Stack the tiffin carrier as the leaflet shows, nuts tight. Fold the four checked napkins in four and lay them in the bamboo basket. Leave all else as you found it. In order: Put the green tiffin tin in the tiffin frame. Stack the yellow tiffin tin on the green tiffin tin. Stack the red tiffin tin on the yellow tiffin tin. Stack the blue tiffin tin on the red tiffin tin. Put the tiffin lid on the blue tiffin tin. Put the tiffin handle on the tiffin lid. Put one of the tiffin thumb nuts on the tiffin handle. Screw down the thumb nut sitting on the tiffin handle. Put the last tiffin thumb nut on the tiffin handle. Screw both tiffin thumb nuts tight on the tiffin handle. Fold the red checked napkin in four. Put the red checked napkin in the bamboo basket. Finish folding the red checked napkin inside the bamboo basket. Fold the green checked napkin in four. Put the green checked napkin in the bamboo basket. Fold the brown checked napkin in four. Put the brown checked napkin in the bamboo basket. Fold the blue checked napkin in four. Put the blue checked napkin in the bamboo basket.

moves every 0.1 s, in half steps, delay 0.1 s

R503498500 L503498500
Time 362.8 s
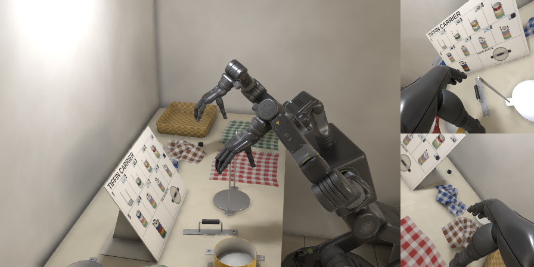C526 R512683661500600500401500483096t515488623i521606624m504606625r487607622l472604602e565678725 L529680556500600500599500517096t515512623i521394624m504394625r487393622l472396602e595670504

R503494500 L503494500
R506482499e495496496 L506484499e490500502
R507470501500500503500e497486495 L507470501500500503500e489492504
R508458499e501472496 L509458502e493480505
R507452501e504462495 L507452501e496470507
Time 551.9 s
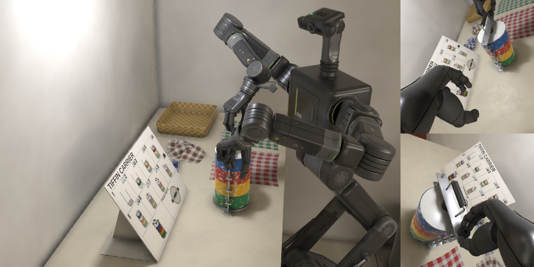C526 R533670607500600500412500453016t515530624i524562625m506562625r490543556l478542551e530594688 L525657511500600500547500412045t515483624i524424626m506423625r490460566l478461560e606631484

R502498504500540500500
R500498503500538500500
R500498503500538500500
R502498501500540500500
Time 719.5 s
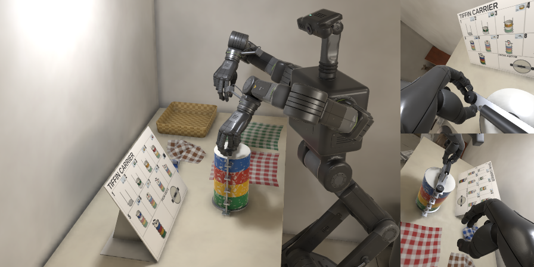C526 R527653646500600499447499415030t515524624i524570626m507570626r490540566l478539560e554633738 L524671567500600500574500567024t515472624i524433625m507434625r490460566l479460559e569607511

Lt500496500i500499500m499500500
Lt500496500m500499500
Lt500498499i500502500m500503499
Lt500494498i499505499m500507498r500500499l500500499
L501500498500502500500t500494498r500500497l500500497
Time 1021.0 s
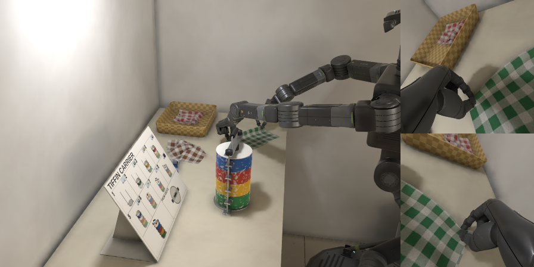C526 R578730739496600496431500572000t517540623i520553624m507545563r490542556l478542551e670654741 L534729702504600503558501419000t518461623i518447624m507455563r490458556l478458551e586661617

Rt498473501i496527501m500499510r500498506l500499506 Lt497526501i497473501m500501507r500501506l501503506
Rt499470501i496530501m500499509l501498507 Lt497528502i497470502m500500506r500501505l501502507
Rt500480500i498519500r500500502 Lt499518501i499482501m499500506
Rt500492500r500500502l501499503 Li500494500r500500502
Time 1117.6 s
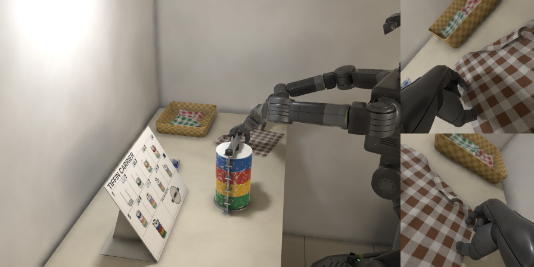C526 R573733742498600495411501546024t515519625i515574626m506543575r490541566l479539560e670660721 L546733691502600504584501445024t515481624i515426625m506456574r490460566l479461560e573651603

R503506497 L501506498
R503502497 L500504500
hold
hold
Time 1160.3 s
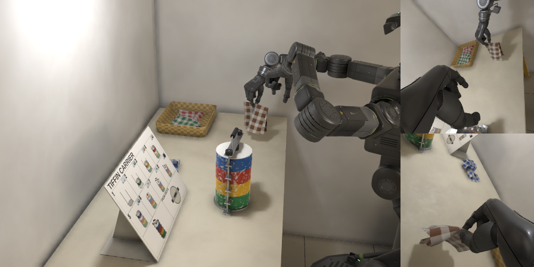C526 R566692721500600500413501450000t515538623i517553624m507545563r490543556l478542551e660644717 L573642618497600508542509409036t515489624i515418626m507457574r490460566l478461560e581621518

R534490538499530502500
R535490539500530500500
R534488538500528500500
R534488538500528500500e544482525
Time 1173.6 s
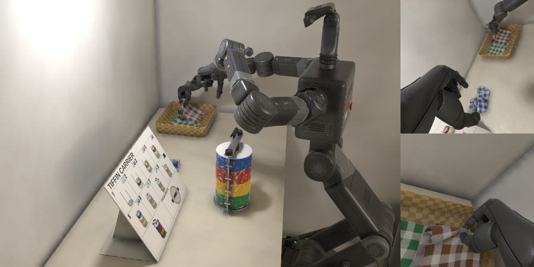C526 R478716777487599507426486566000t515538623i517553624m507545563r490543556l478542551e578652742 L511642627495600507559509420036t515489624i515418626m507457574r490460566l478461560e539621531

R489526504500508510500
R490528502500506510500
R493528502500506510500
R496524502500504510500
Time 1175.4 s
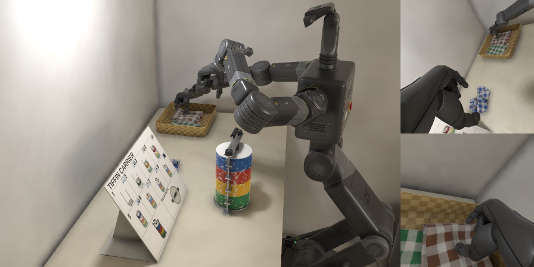C526 R475724778479597507432480570029t515516624i515577626m507544574r490541565l478540559e575660737 L511642627495600507559509420036t515489624i515418626m507457574r490460566l478461560e539621531

hold
hold
Rr500500501l501499501
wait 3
R503482500501500498500t500505500i500495500
R503464500501498496500t501506499i501494499r500500499
R505444497501496493500t500502500i500497500r500499500e506456521
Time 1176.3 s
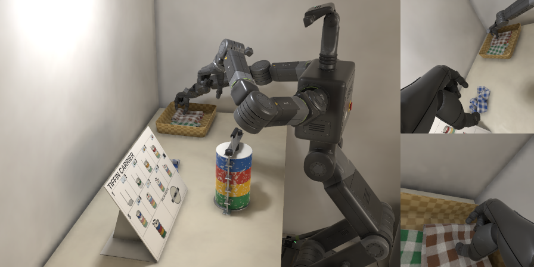C526 R475721778480598508431480570023t515520624i515573625m507544574r490541566l479539560e575658738 L511642627495600507559509420036t515489624i515418626m507457574r490460566l478461560e539621531

R509436489499494492500t500502500i500496500
R515432484498490490500t500509499i501490498m500500498r500500498l500500498
R522434476498484490500t500501500i500497500m499500500r500501500l500501500
R529440467499482489500i500503500l500500501
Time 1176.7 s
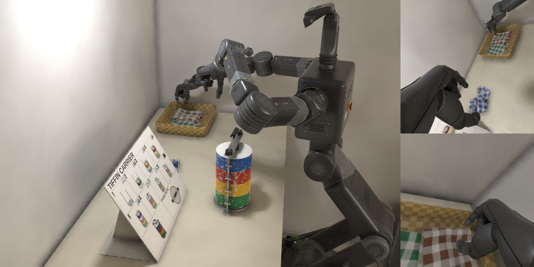C526 R477709775486599506426485565014t515526624i516566624m506544573r490540565l479539558e579648745 L511642627495600507559509420036t515489624i515418626m507457574r490460566l478461560e539621531

R534444458499482489500r500500501l500500501
R533456460498486490500m500500501
R527470467498490493500
R515486481
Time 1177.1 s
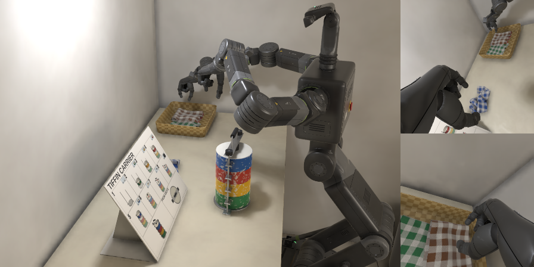C526 R483701767491600504419490558021t515522624i515572625m506544574r490540566l479539560e585640751 L511642627495600507559509420036t515489624i515418626m507457574r490460566l478461560e539621531

hold
R503498500
hold
hold
R502500478500496500500e497492497
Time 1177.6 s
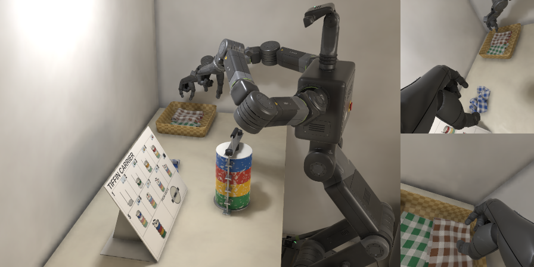C526 R484701766492600504418491557021t515522624i515572625m506544574r490540566l479539560e586640752 L511642628495600507559509420036t515489624i515418626m507457574r490460566l478461560e539621531

R502502453498494499500e495492496
R502506422498490496500e494490492
R500506405498488496500e489492488
R501508395499486494500e483494483
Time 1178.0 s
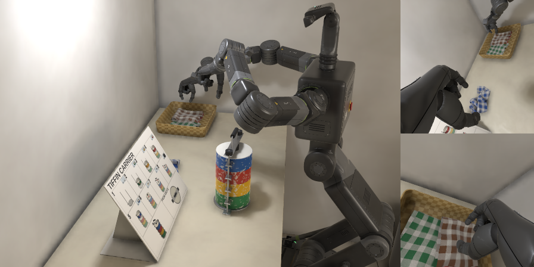C526 R484702756493600503416493553021t515522624i515572625m506544574r490540566l479539560e584638750 L511642628495600507559509420036t515489624i515418626m507457574r490460566l478461560e539621531

R501506392498486496500e480496481
R502508393498486496500e479494478
R501508392498486496500e472496472
R502510393498486493500e470500468
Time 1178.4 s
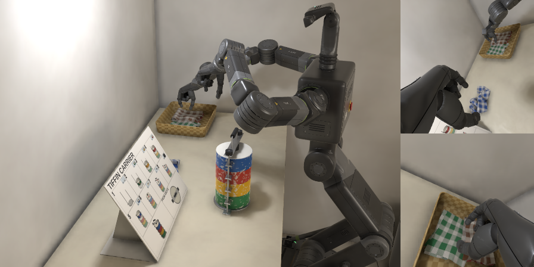C526 R483703735496600501411496545021t515522624i515572625m506544574r490540566l479539560e580637746 L511642627495600507559509420036t515489624i515418626m507457574r490460566l478461560e539621531

R502510396498486493500e471498466
R502504416498490496500
R503504440498492499500
R503500471498496499500
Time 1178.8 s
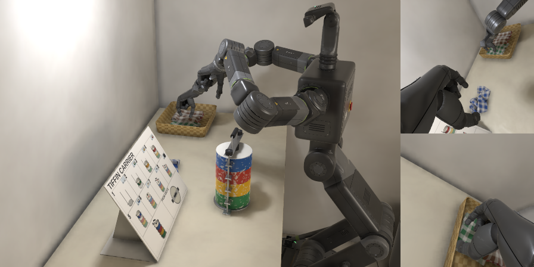C526 R483705716499600501407499538021t515522624i515572625m506544574r490540566l479539560e575637740 L511642627495600507559509420036t515489624i515418626m507457574r490460566l478461560e539621531

R503500490
hold
hold
hold
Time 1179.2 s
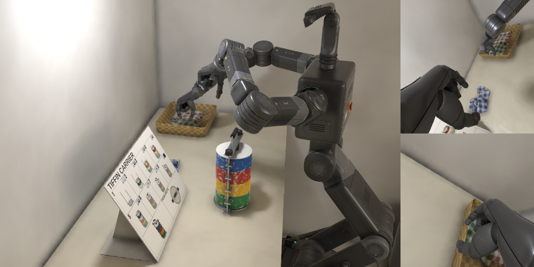C526 R483706714500600500407500537021t515522624i515572625m506544574r490540566l479539560e575637740 L511642627495600507559509420036t515489624i515418626m507457574r490460566l478461560e539621531

B500500504
B500500516
B500500534
B500500550
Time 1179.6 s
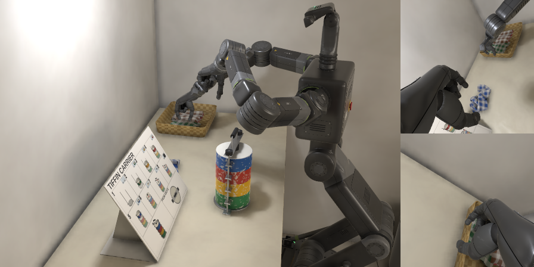C526 R480706707500600500405500532021t515522624i515572625m506544574r490540566l479539560e570637738 L512642622495600507563509423036t515489624i515418626m507457574r490460566l478461560e545621527

R503496500 B500500561
B500500566
B500501568
B500501564
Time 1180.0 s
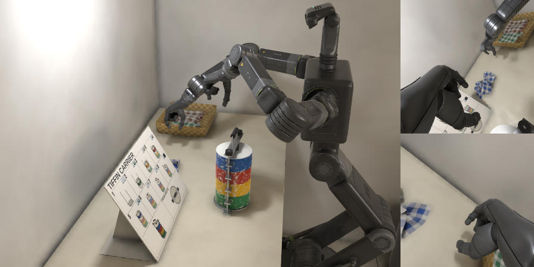C526 R470705679500600500401500514021t515522624i515572625m506544574r490540566l479539560e552637726 L517642602493600506576509436036t515489624i515418626m507457574r490460566l478461560e567621515

B500500555
B499500540
B499500523
hold
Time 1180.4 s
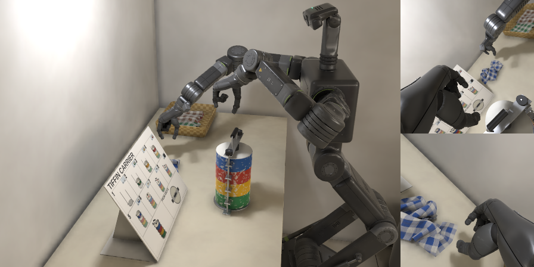C526 R466705660500600500400500501021t515522624i515572625m506544574r490540566l479539560e542637717 L522642589493600505584509446036t515489624i515418626m507457574r490460566l478461560e583621509

hold
hold
hold
hold
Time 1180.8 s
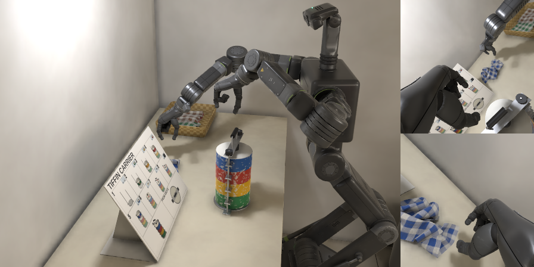C526 R466706660500600500400500502021t515522624i515572625m506544574r490540566l479539560e542637717 L522642589493600505584509446036t515489624i515418626m507457574r490460566l478461560e583621509

hold
hold
hold
hold
R496510507t500498500i500502500
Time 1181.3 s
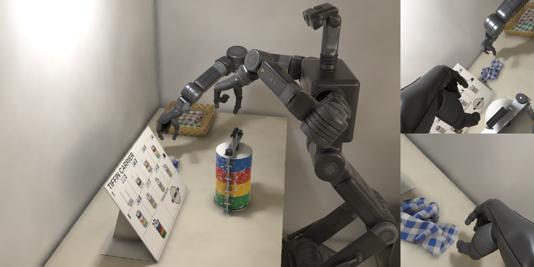C526 R466705660500600500400500501021t515522624i515572625m506544574r490540566l479539560e542637717 L522642589493600505584509446036t515489624i515418626m507457574r490460566l478461560e583621509

R491522511500502500500
R485540516
R482548516500504500500
R483556517
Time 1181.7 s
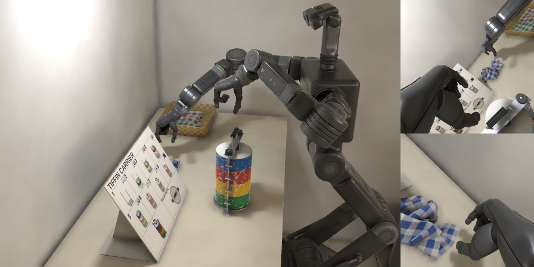C526 R463713662500600500400500503024t515520624i515574625m506544574r490540566l479539560e541642716 L522642589493600505584509446036t515489624i515418626m507457574r490460566l478461560e583621509

R485556516
R487558515500502500500
R490558512e496532479
R494546508
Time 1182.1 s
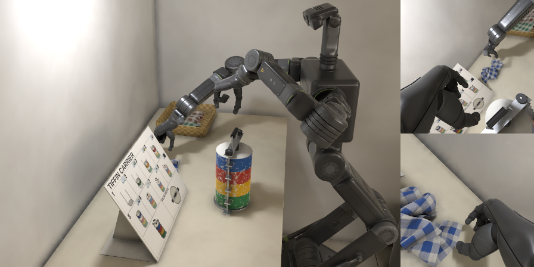C526 R460724665501600500400501504024t515520624i515574625m506544574r490540566l479539560e541649713 L522642589493600505584509446036t515489624i515418626m507457574r490460566l478461560e583621509

R496532505
R499516504
hold
hold
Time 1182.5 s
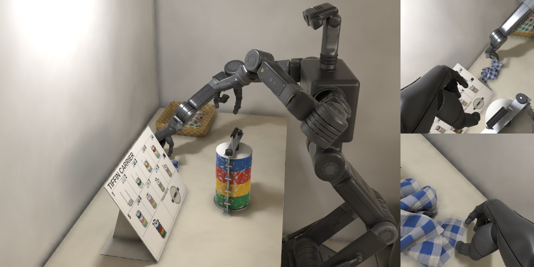C526 R459729666501600500400501504024t515520624i515574625m506544574r490540566l479539560e541652711 L522642589493600505584509446036t515489624i515418626m507457574r490460566l478461560e583621509

R504498501
hold
hold
R502504501
R502510501
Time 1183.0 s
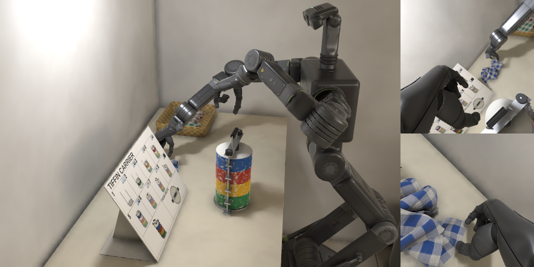C526 R459729665501600500400501504024t515520624i515574625m506544574r490540566l479539560e541652711 L522642589493600505584509446036t515489624i515418626m507457574r490460566l478461560e583621509

R504520501
R504522501
R504520501
R502514501
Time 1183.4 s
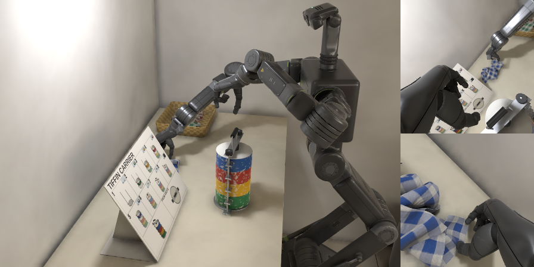C526 R459733665501600500400501504024t515520624i515574625m506544574r490540566l479539560e541655710 L522642589493600505584509446036t515489624i515418626m507457574r490460566l478461560e583621509

hold
hold
hold
Rt500502500i499499500
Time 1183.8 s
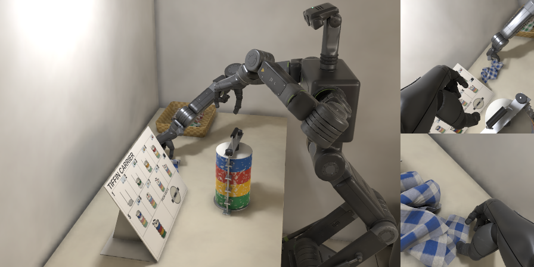C526 R459734665500600500400500505024t515520624i515573625m506544574r490540566l479539560e541655710 L522642589493600505584509446036t515489624i515418626m507457574r490460566l478461560e583621509

Rt500505500i499493500
Ri500491500
Ri500496500
Rt500504500i500496500
Ri500497500
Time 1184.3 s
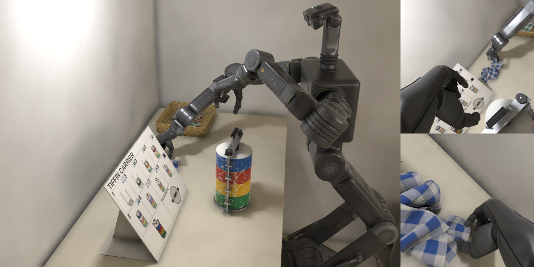C526 R459734665500600500400500504016t515524624i515568625m506544574r490540566l479539560e541655710 L522642589493600505584509446036t515489624i515418626m507457574r490460566l478461560e583621509

Rt500504500
Rt500504500
Ri500497499
Rt500507498i501492498m500500497r500500498l500500498
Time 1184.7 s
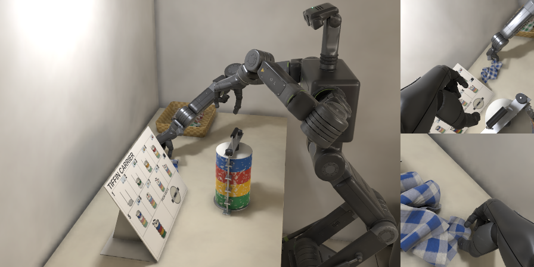C526 R459734665500600500400500504011t515528624i515565625m506544574r490540566l479539560e541655710 L522642589493600505584509446036t515489624i515418626m507457574r490460566l478461560e583621509

Rt501509498i502490498r500500497l501500497
Rm500500497
Rm500500497r500500497l501501497
Rt500503500i500497500m500500497r500500497
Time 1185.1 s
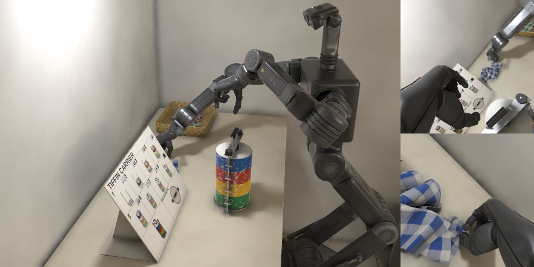C526 R459734665501600500400501504000t516536622i517555623m506544570r490540563l479539556e541655710 L522642589493600505584509446036t515489624i515418626m507457574r490460566l478461560e583621509

Rt500500501i499500500m500500497l500500498
Rt500498501i499502501m500500497r500500497l500500498
Rr499501498
Rm500500499
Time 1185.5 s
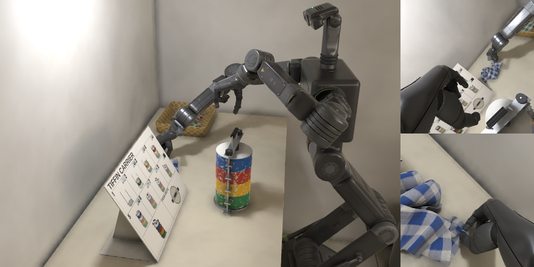C526 R459734665501600500400501504000t516537623i516556624m506544567r490541559l479540554e541655710 L522642589493600505584509446036t515489624i515418626m507457574r490460566l478461560e583621509

Rt499497501i499503501m500500501r500501501l500500501
Rt500501500i500498500m500500503r500500503l500500502
Rt500508497i501492497m500500501r500500501l500500501
Rt502516494i503484493m500500499r500501499l500501499
Rt502516494m500500497r500500497l500501498
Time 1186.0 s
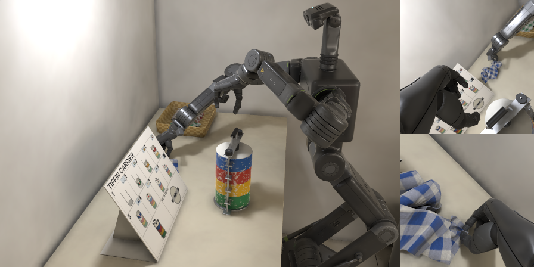C526 R459734665501600500400501504000t516538622i517553623m506544568r490541560l478540555e541655710 L522642589493600505584509446036t515489624i515418626m507457574r490460566l478461560e583621509

R503502503m500500497r500501497l501501498
Rm500500497r500501497l500501498
Rl500501498
Rm500501498
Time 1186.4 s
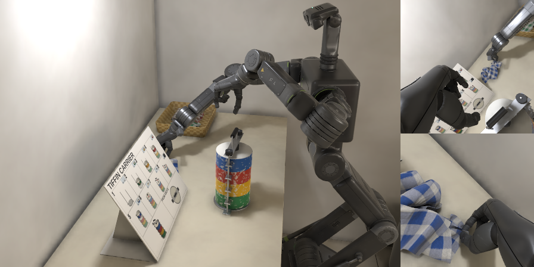C526 R459734665500600500400500504000t516539622i517554623m506544564r490542557l478542552e541655710 L522642589493600505584509446036t515489624i515418626m507457574r490460566l478461560e583621509

Rm500501498r499501499
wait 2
R503494503
R504484501
R504470501i502485494
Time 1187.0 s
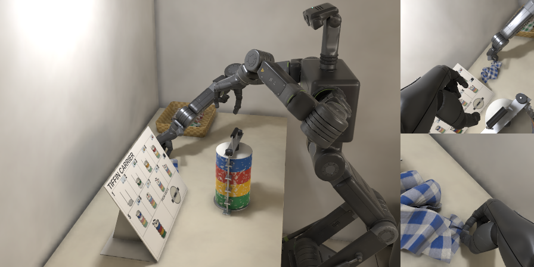C526 R459733665501600500400501504000t516539622i517554623m506545563r489543556l478542551e541655710 L522642589493600505584509446036t515489624i515418626m507457574r490460566l478461560e583621509

R504460501500500503500
R506454502i503485494
R506454502500500503500t501516494
R506456502500500503500i503485493e501470514
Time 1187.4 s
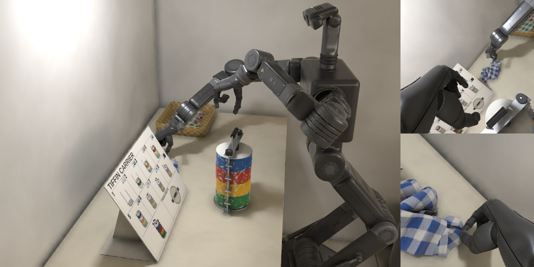C526 R460726665499600500400499505000t516538623i518553624m506545563r489543556l478542551e541650714 L522642589493600505584509446036t515489624i515418626m507457574r490460566l478461560e583621509

R506456499e501468511
R507456504499500502500i501484493e501470514
R507458504499500502500e503472513
R507464504500500503500e502478510
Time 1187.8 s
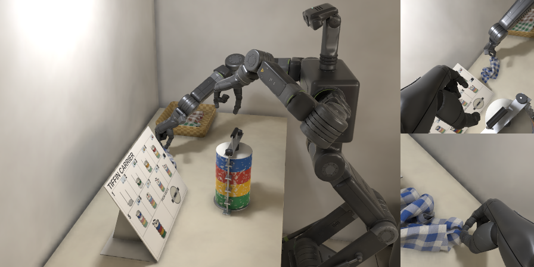C526 R461717666497600500400497505000t516538623i517553624m506545563r489543556l478542551e542644716 L522642589493600505584509446036t515489624i515418626m507457574r490460566l478461560e583621509

R507474501t502517494
hold
hold
hold
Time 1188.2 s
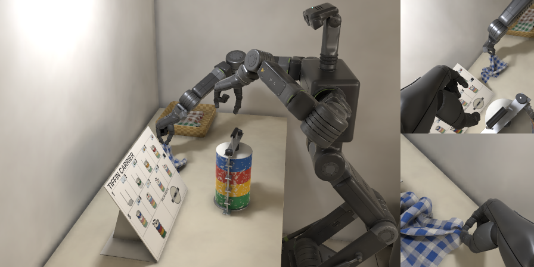C526 R461714665497600501400497504000t516539623i517554624m506545563r489543556l478542551e542642717 L522642589493600505584509446036t515489624i515418626m507457574r490460566l478461560e583621509

Rt501517493i503483492
hold
hold
hold
R503494503
